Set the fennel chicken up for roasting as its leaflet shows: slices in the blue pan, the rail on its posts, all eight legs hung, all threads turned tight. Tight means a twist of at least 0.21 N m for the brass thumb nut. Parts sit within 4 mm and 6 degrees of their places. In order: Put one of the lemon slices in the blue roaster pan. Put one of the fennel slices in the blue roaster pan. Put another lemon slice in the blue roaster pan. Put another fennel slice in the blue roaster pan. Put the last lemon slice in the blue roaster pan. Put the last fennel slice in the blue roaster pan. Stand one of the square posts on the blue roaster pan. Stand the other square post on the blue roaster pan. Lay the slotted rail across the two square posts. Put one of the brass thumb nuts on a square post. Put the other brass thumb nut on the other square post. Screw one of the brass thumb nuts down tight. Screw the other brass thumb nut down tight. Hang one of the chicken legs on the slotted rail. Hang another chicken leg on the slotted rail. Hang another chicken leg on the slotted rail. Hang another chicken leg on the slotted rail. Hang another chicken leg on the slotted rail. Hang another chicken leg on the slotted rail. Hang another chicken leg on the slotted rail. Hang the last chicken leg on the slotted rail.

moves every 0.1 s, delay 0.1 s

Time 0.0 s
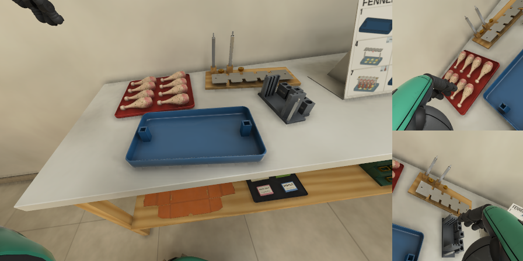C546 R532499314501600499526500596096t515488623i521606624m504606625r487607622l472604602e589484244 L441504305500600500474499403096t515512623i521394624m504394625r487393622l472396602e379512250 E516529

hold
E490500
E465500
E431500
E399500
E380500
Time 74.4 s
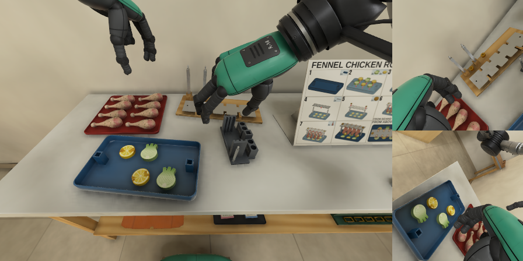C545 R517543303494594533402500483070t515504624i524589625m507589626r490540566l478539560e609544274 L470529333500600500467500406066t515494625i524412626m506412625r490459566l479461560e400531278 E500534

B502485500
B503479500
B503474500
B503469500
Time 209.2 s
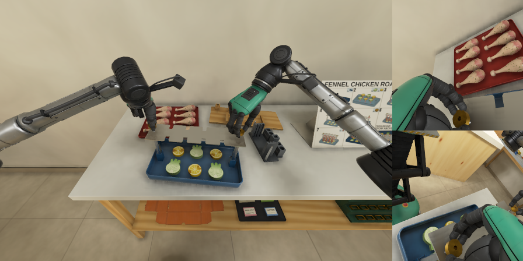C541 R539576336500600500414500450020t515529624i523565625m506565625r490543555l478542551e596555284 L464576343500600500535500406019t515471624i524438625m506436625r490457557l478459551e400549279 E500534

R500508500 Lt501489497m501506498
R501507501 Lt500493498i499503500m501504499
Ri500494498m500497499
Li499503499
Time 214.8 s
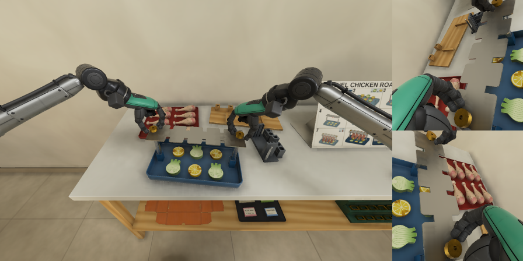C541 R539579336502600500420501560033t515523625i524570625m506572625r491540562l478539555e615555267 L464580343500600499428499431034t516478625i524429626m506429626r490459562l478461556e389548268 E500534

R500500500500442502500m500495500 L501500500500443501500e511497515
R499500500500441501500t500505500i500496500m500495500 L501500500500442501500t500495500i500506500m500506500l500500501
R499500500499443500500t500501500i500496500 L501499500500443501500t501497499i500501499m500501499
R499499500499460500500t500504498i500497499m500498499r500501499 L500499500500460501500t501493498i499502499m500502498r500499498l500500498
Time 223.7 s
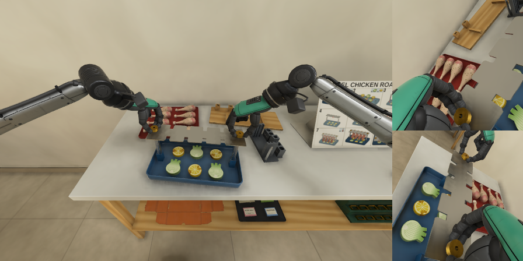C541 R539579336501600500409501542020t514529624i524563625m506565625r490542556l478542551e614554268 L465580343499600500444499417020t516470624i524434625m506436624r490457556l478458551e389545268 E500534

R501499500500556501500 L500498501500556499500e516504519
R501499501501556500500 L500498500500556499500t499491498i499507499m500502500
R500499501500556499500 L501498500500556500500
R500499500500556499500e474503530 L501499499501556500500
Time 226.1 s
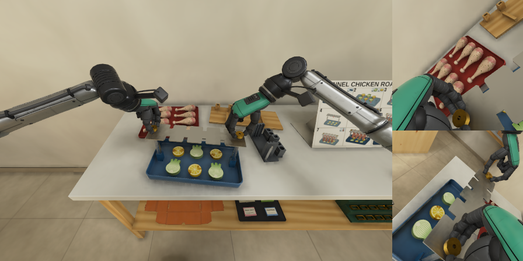C541 R539579336501600500400501496020t514529624i524566625m506563625r490540565l478539558e609554273 L465579343500600499488499401022t515472624i523435625m506435625r490460565l479461559e390544270 E500534

R499499500501555501500i499495499m500496499r500500497l501501498 L499498502501555499500t499492498i500504499m500505498r500500497l501499497
R499499500501556500500l500500498 L499499501501555499500
R499498500501557500500r500500497l500500498 L499498501501556499500r500500497l500500498
R499498500501558500500 L500498501501558499500r500499497l500500498
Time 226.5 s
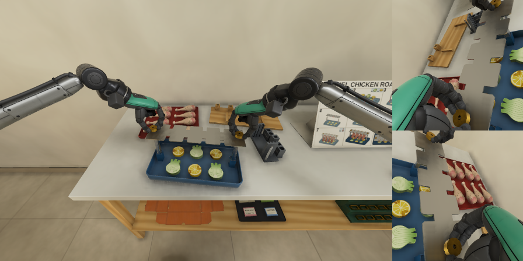C541 R539579336501600499434501575019t514530624i523565625m506563625r490540561l479540555e617552265 L464580343499600500415499447020t517471624i524436625m506435625r490460561l479460555e390545269 E500534

R499499501501559500500t503509498r500501497l500501498 L501498501500559499500
R499499501501559500500e470504533 L501499501500560499500e542496537
R499498500501554500500t502506499i500497499m500497499 L502498500500555499500t498494498i499502499m500503499r500500499
R499498500500533499500t501502500i500499500m500499500r500499501l500499501 L502498500500534500500t500498500i500501500m500501500r500501500
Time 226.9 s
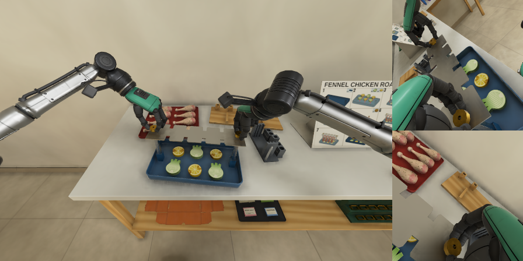C541 R539579336500600500510500600019t514530624i523565625m506563625r490541558l478541552e610553273 L464580343500600500403500525020t517471624i524436625m506435625r490459558l479460553e403547282 E500534

R499499500500506499500t500499500i500501500m500501500 L502499500500507500500t500501500i500499500m500499500r500500501
R499499500500476500500i500502500m500502500 L501499499500476500500t500501500i500498500m500498500l500500501
R499499500500454500500t501499500i500503500m500503500 L500499499500454500500t499502500i500498500m500497500
R500499499500444500500t501498500i500503500m500503500 L499498499500444500500t499502500i500497500m500497500e458500466
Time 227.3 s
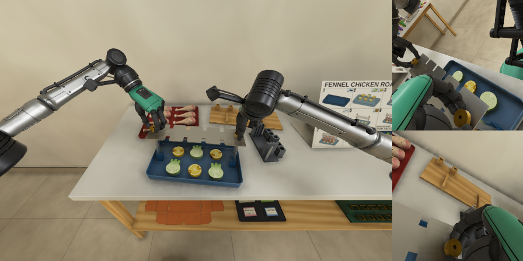C541 R539579336500600500524500597022t513528624i523566625m506564625r490540559l478540553e607554276 L465580343500600500408500539023t517473625i524435625m506435625r490460559l479460553e406546284 E500534

R500499499500442500500t500495500i500505500m500507500r500500502l501500501 L499499499500443499500t500503500i500496500m500496500
R501500500500443501500t500495500i500503500m500506500e516493481 L500500499500443499500t500503500
R501500501500444502500t501497500m500504500l500500502 L500500500500444499500t499503500r500500502l500500502
R501499501500445502500r500500502 L501500500500446499500i500498501r500500504l500500503
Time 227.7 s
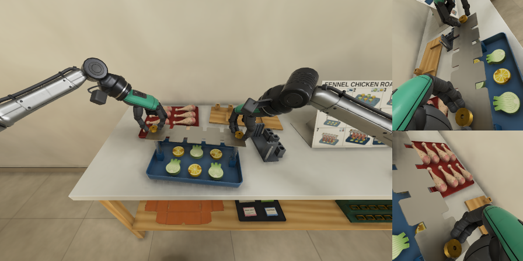C541 R539579336502600499447501585032t514523624i524571625m506571625r490540560l479540554e617551266 L464579343499600500408499461030t517476624i524431625m506430625r490459559l478460554e392545271 E500534

R500499500500446501500t501503500i500499500m500498500r500500506l500499505 L501500499500447500500t498497500i500500501m500501501r500500507l500501506
R500500500500445501500t500506500i500495500m500495500 L501500500500446500500t499494500i500504501m500504501
R500500500499443501500t500505500m500495500 L500500500500443500500i500506500m500505500
R499500500499441501500t500504500i500495500m500495500 L500500500500442500500t500495500i500507500m500506500e521498525
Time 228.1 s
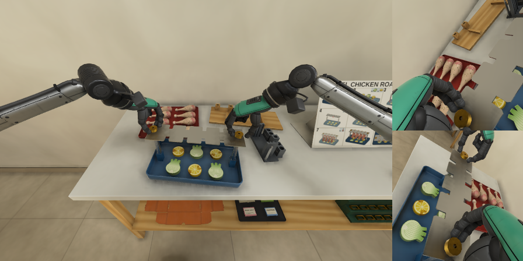C541 R539579336501600500403501525029t515525624i524570625m506570625r490540565l478539559e613553270 L465579343500600500460500408029t515475625i524431626m506431626r490460566l478461559e389543268 E500534

R499499500500443501500t500504500i500495500m500495500 L500500500500443501500t500498499i500502499m500502499
R499499500500460500500t500502499i500499499m500499499r500500499 L500499500500460501500t501493498i499503499m500502499r500500498l501499498
R500499499499482500500t500507498i500498499m500498498r500500498l501501498 L501499500500482501500t502490497i499504498m500503498r500500497
R500500499t500510497i499498499m500497498r500500497 Ll501499497
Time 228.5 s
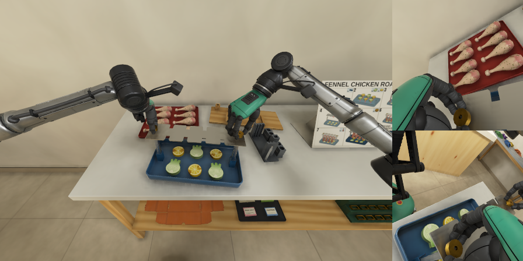C541 R539579336499600501410500457022t516528625i524565626m506565626r490540566l478539559e600553283 L465579343501600501528500404022t514472624i524435626m506435625r490459566l478461560e397543277 E500534

Rr500500497l501501497 Lt503490498m500504499r500500497l501500497
R500499499500500499500t499508498i499496499m500496499r500500497 Lr500500497
R500499500500501499500t499505499i500497499m500497499r500500497l500500498 L500499500t503491498i499505499r500500497l500500498
R500500500500518499500r500500497l500500498 L500499500500517500500r500500497l500500498
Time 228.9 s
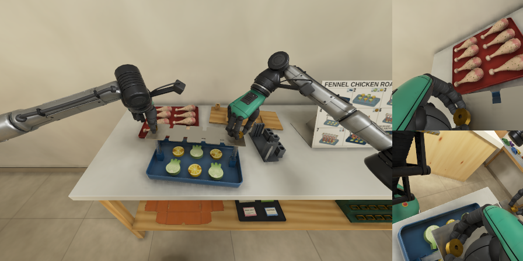C541 R539579336500600500413500450021t516529624i523565625m506566625r490540563l479540556e598553283 L465579343500600501535501406021t514471624i524435625m506435625r490459562l479460556e398543278 E500534

R500500500501539500500i500498500r500500497l500500498e529501476 L500499500500539500500e477497478
R500499499501552500500l500501498 L500499499500552500500r500500497l500499498
R500499499500555500500t501507498r500501498l500501498 L500499499500555500500
R500499500500555501500t501509498i500498499m500496499r500501498l500501498 L500499500501555499500
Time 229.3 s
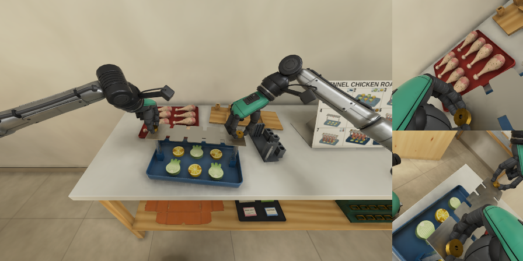C541 R539579336501600500401501483021t514529624i524564625m506565625r490540560l479540554e608553276 L465579343500600500501500400020t516471624i523435625m506436625r491460559l479460554e392543271 E500534

R500499501501554500500l500501498 L499499501501554499500t500491498r499499498l500499498
R500499500501554500500t502509498i500497499m500495499r500501498 L499498501501554499500
R500499500500555500500 L500499501500554499500
R500499500500556501500r499501499 L501499500500555499500t499491498r500498499e519504522
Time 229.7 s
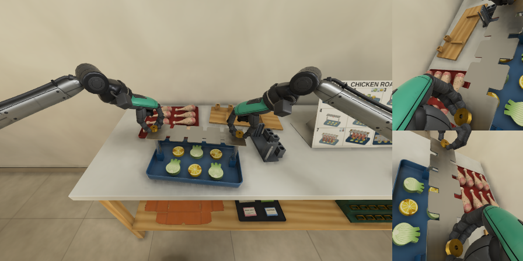C541 R539579336501600500423501564020t514529624i524564625m507566625r490541557l478542551e617551266 L464579343499600500424499435020t516471624i523435625m506436625r490459557l478459551e389544268 E500534

R500499501500556500500 L501499500500556500500
R500499501501556500500e481501524 L501499500500557500500
R500499500500556500500t501508498r500501499 L501499499500556500500t499492498i500505499m500502499
R500499500500540499500t500504499i500499500m500498499r500501500 L501499499500540500500t499497499i500502499m500501499
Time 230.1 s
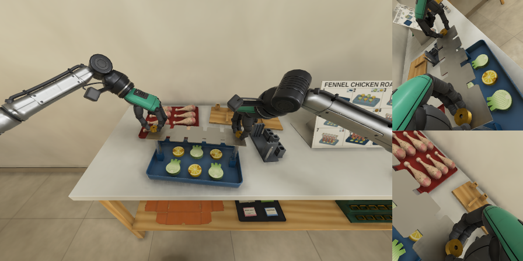C541 R539579336500600500491500600020t515529624i524564625m507565625r490542556l478542551e613551270 L464580343500600500400500507020t516470624i523434625m506436625r490457556l478459551e399546278 E500534

R500499500500517499500t500499500i500501500m500501500r500499500 L501499499499517500500t500501500i500499500m500499500
R500499499500488499500r500499500 L500499498499487501500t500501500
R501500499499463499500t501499500i500502500m500502500 L499499498499463501500t500502500i500498500m500498500e471500478
R501500499499449499500t500498500i500503500m500503500 L499499498500449500500t500502500i500497500m500497500
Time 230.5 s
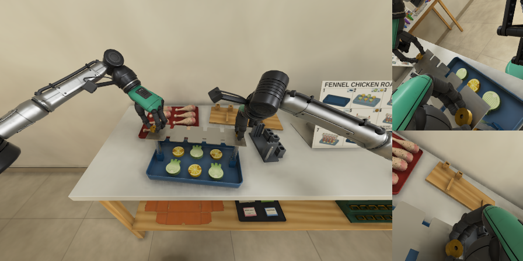C541 R539579336500600501518500598023t514527624i524565625m507566625r490541556l478542551e609552275 L465579343500600500406500534023t516472624i524433625m506436625r490457556l478459551e405546283 E500534

R501500499500444500500t500497500i500505500m500504500 L499499499500445500500t501504500i500496500m500496500
R500500500500444501500t500497500 L500500499499444500500t500504500i500496500m500495500r500502504l500500503
R501500501500444501500t500497500m500502500r500500502l500499501 L500500500499445499500i500498500r500501504l500501503
R501500501499445501500r500498503l501498503 L500500500500446499500t499502500r500502507l501502506
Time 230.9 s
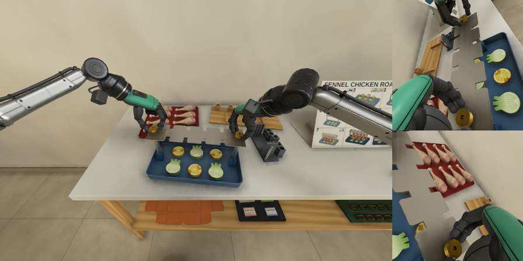C541 R539579336501600500447501585030t515525624i524569625m507570625r490541556l478542551e617551266 L464579343499600500408499461031t516476624i524429626m506431625r490458556l478459552e392545271 E500534

R500499500499446502500t500501500i500501501m499499500r500499505l501498507 L500500499500447500500t499499500i500501500e494491493
R500499500499446502500t500505501i500497501m499495500r500500508l501498507 L501501499500446500500t499494500i500505500m500504500r500501506l501501505
R500499500500445501500t500505500i499496500 L501500500500445501500i500505500
R500500500500444501500t500505500i499494500m500495500 L501501500500445501500t500495500i500506500m500504501l500500502
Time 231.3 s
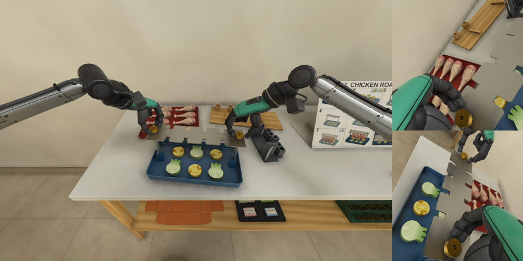C541 R539579336501600500403501524030t515525624i524570626m506569625r490540562l479539557e613553271 L464580343500600499460499408031t515476624i524430626m506430625r490460564l479461558e389542268 E500534

R499500500499445501500t500502500i500498500m500499500e465496534 L501500500500445501500t500501500i500505500m500504501e527499530
R499500500499473500500t500505499i500498499m500498499r500500499l500500499 L500500500501472501500i500504500m500505500
R500500500500516499500t501509497i499495498m500497498r500500497l500500497 L499499500501515501500t501495499i500501499m500501499r500500499l500500499
R501499499500547499500t500510497l501500497 L499499499500547501500t501488497i499502498m500501498r500500497l500500497
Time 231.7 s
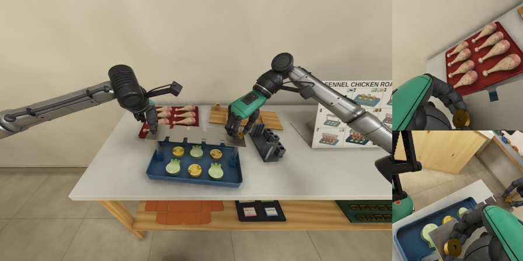C541 R539579336499600500408499460023t515528625i524566626m506566625r490540566l479539559e601552281 L465579343501600500524500403023t515474625i524436626m506434626r490460566l479461560e396542276 E500534

R500498497500558500500t501509498i499495499m500496499r500500497 L499498498500558501500i499502499m500500499l501500497
R500499499500558500500r500500497l501501497 L499498500501558500500m500503499r500500497e485499481
R500499501501556500500t503508498 L499498501501556499500t498493498i500504499r500500497l501499498
R500499501501555500500r500500497 L499498502501555499500i500505499m500505499l500500498
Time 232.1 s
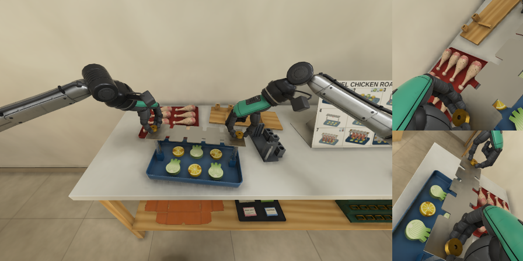C541 R539579336501600500405501531020t514530624i524566625m506565625r490540562l479539556e614552270 L465580343499600499454499411020t517470624i523436625m506434625r490460563l479461557e388542268 E500534

R499499500501555501500t503509498i499495499r500501497l500500498 L499498502501555499500t498492498r500500497l500500498
R499498500501556501500 L500498501501556499500r500500497l500500498
R499499500500558500500e489499516 L501499501500558499500
R499499501500559500500r500501498l500501499 L501499501500560499500m500503498r500499497l500499498
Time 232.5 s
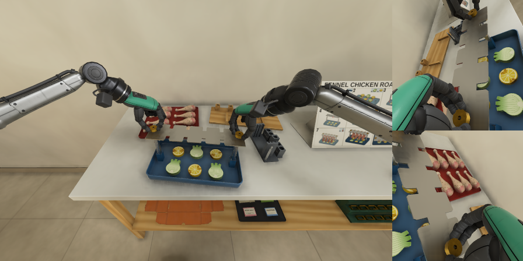C541 R539579336500600500454500589020t515530624i524566625m506564625r490541558l479540553e617550266 L464580343499600500405499468019t516471624i524437625m506435625r490460560l479460554e392545272 E500534

R499498501500559500500 L501498501500560500500e543496536
R499498500500550499500t501506498i500497499m500498499r500500499 L502499500500551500500t498494498i500502499m500502499r500500499
R500499500500528499500t500501500i500499500m500499500r500499501l500499501 L502498500500529500500t500499500i500501500m500501500r500501501l500501501
R500499500500500499500t500499500i500501500m500501500 L502499499500501500500t500501500i500499500m500499501
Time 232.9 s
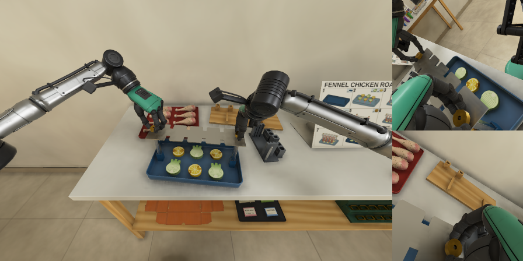C541 R539579336499600500530500595020t514529624i524565625m506564625r490542557l479541552e607552277 L464580343500600500411500545020t516471624i524437625m506435625r490459557l479459552e407545285 E500534

R500499499500471499500t501499500i500502500m500502500r500500501 L500499499500471500500t499502500i500499500m500499500r500500501
R500500499499451499500t501499500i500503500m500503500 L500499499499451500500t499502500i500498500m500498500e462502471
R500500499499442500500t501498500i500503500m500503500 L499499500499443500500t500502500i500497500m500497500
R501500499500441501500t500495500i500504500m500504500r500500502l501500502 L500499500500442500500t500504500i499494500m500495500r500500502l501500502
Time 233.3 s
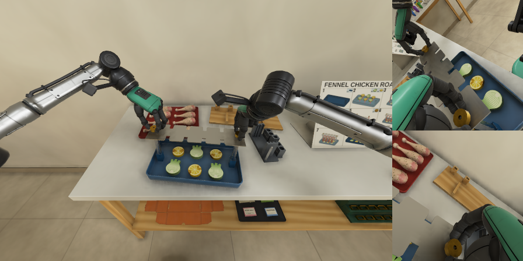C541 R539579336501600500502500600025t515527624i524567625m506566625r490541558l478539553e611551272 L464580343500600500402500518024t516473624i524435625m506433625r491460559l478460553e401546280 E500534

R501500500500443501500m500504500r500498503l501499502 L500500499500443499500t499504500i499494500m500496500r500500504l500500503
R501499501500444501500t500497500r500498503l500500505 L500500499500445499500i500496500r500501503l500500503
R500500500500445501500r500498503l500500504e496501506 L500500499500446499500i500499500r500500502l500500503
R500500500500446502500t501504500i500497500m500497500r499501505l500500504 L501500499500447500500t499496500i500502500m500503500r499499504l501500504e496491496
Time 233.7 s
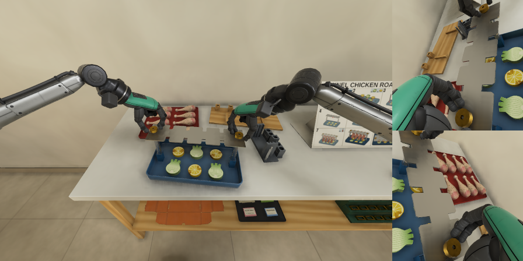C541 R539579336502600500437501577033t514523624i524571625m506571625r491540561l479539555e617550266 L464580343500600500414499449033t516477624i524429625m506429625r491460561l479461556e389544269 E500534

R500500500499445502500t500506500i500495500m500495500 L501500500500445500500t500494500i500504500m500505500
R499499500499442501500i500495500 L501500500500443500500t500495500i500504500m500505500
R499500500499441501500t500505500i500495500m500495500 L501501500500442501500t500496500i500504500m500505500r500500501
R499499500499445501500t500500499i500498500m500498500 L500500500500445501500t500496500i500504500m500505500e528498531
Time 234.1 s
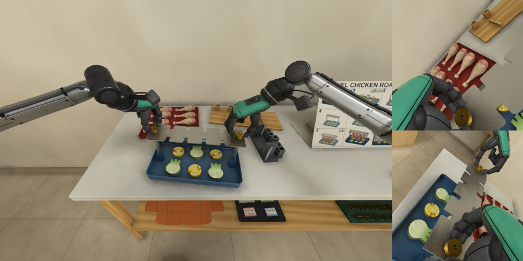C541 R539580336501600501400501500025t515527625i524567625m506567625r490540566l479539559e610552274 L464580343501600500484500401025t515473624i524432625m506433625r490460566l479461560e390542270 E500534

R499499499499464500500t500504499 L500499501500464501500t500501500i500504500m500501500
Rt501509498i499497499m500498499r500500497l501500498 Lt501497499i500501500m500501499l500500499
Rt501510498i499496499 Lt502491497i499501499m500503498r500500498l500500498
R500499499500500500500t500510497i499494498m500496498l501500497 Lt502491498r500500497l500500497
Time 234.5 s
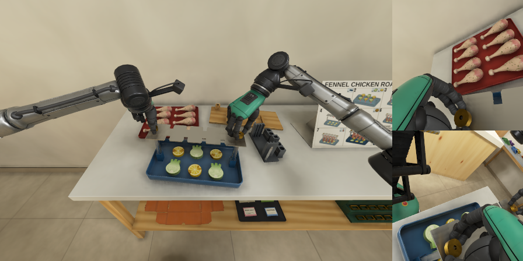C541 R539579336500600500413500450022t515529624i524566626m506565625r490540565l479539559e599552283 L465579343501600501535500406023t514473625i524435625m506435626r490460566l479461560e398541278 E500534

Rt500509498m500495498r500500497l501500497 Lt501494499m500503499
Lt501494499m500504499r500500497l501500497
R500499499500504500500r500500497l500500498 L500499499500503500500r500500497
R500500499500522499500r500501497l500500498 L500499499500521500500i500502500l501499498
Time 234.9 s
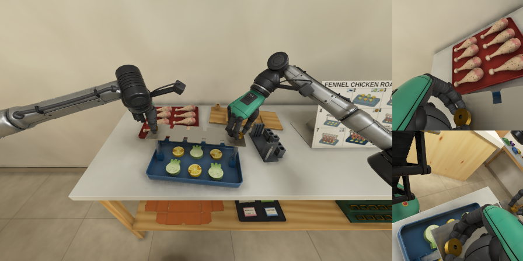C541 R539579336500600500413500450020t515530624i524565625m506564625r490540561l479539555e599552283 L465579343500600500535500406022t515472624i523434625m506435625r490460563l479461557e398541278 E500534

R500500500500542499500e530501475 L500499500500542500500r500500497l500500498
R501499500500553500500i499495499r500501497l500501498 L500499499500553500500t500493499r500499498l500500498
R501499499500556500500 L499499499501556500500t499492498r500499498l500500498
R500499500501556500500 L499499500501555499500t499491497i500503499m500504498r500499498l500499498
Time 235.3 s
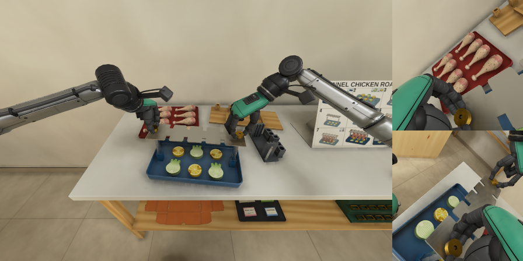C541 R539579336501600500400501496020t514529624i524565625m506564625r490541558l479539553e609552275 L465579343499600499488499401021t516471624i524434625m506436625r490460559l479460554e391541271 E500534

R500500500501554500500t503510498r500501499l500501499 L499499501501554499500t499491497i500504499m500505498e495500493
R500499500501553501500 L500499501500554499500r500499498
R500499500501553501500 L500498501500554499500i499504499l500499499
R500499500501555500500r500501499l500501499 L501499501500554499500
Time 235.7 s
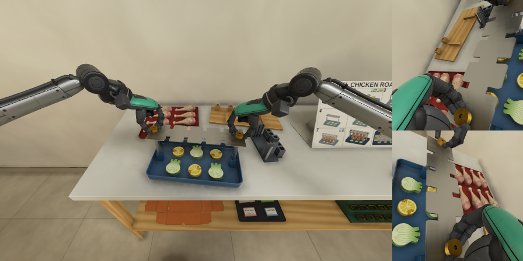C541 R539579336501600499420501559020t514529624i524565625m506564625r490541557l478541552e617550266 L464580343499600500428499430021t516471624i524434625m506435625r490459558l478459552e389542268 E500534

R500499501500556500500e488499517 L501499500500555499500t498491498r499499499
R499499501500556500500 L501498500500557499500
R499499501501555499500t502508498i499496499m500497499 L501498500500556499500t498492498i500503499m500504498
R500499500501538499500t501504499i500498500m500499500 L502499500500538499500t500497499i500501499m500502499e529496523
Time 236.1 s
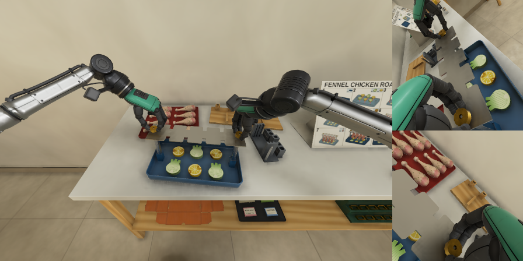C541 R539579336499600499493501600020t514529625i524565625m506564625r490542556l478542551e614549270 L464580343499600500400499509021t516471624i524435625m506436625r490458556l478458551e399545279 E500534

R500499500500514499500t500499500i500501500m500501500 L502499499500514500500t501500500i500499500m500499500r501501500
R500499500499485499500m500501500 L500498498500485500500t500501500
R500500499499461499500t501499500i500502500m500502500 L500499499499461500500t500502500i500498500m500498500
R501500499500448500500t500498500i500503500m500503500e527493470 L499499499499448500500t500502500i500498500m500498500
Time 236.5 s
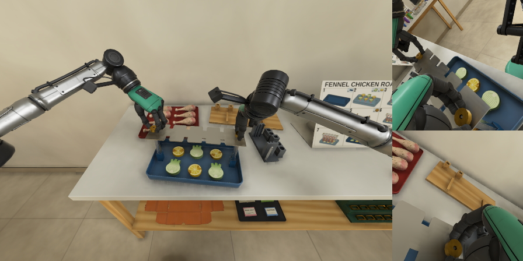C541 R539579336500600500518500598023t514527625i524566625m506565625r490542556l478542551e609550275 L465579343500600500406500533024t517473624i524433625m507434625r490458556l478458551e404544283 E500534

R501500499500444500500t500495500i500505500m500505500r500500501l500500501 L499499499500445500500t500504500i500496500m500496500
R501500500500445501500t500495500r500499502 L500499499500446500500i500497500m500496500r500501502l500501502e472490471
R500500500500446501500r500498506l501498505 L501500499500447499500t499503500r500501506l501502503
R500499501500446501500r500499504l501499503 L501500500500447499500m500498500r500501505l501502505
